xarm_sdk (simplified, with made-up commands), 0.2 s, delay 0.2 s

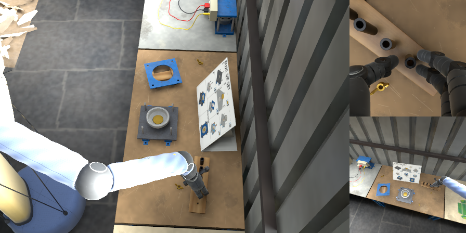R 864 -610 61, 24 2 -97, 9 -100 1, 31, tips 0 -28 177, 15 26 178, -15 26 178. Base. Camera 500 -1226 1811, 20 50 -84, 93 -38 -1
arm.set_servo_cartesian([864.2, -609.7, 60.7, 179.6, -14.1, 5.4])
arm.set_gripper_position(175)
arm.move_thumb(0.0, -27.8, 176.6)
arm.move_index(15.2, 25.8, 177.9)
arm.move_middle(-15.2, 26.2, 178.1)
base.move(0.0, 0.0, 0.0)

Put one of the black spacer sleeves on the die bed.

arm.set_servo_cartesian([864.3, -610.0, 61.0, 179.6, -14.2, 5.3])
arm.set_gripper_position(109)
arm.move_thumb(0.0, -21.0, 176.6)
arm.move_index(15.2, 19.5, 177.9)
arm.move_middle(-15.2, 19.6, 178.1)
